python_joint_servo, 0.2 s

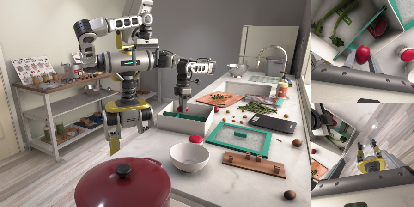R joints 125 8 -79 98 -53 99 -84, 276 39 344, 0 0 -100, 0 -100 0, 110. L joints 81 47 -78 110 86 -97 140, 418 186 121, 0 0 -100, 98 -21 0, 37. Torso joints 480. Base. Camera 1329 -307 504, -88 33 -33, 35 94 0
right.servo_j([2.182, 0.141, -1.384, 1.712, -0.924, 1.720, -1.462])
right.gripper.move(0.110)
left.servo_j([1.419, 0.826, -1.365, 1.917, 1.502, -1.692, 2.440])
left.gripper.move(0.037)
torso.move(0.480)
base.move(0.000, 0.000, 0.000)

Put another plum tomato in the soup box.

left.servo_j([1.395, 0.828, -1.375, 1.917, 1.478, -1.671, 2.437])
left.gripper.move(0.036)
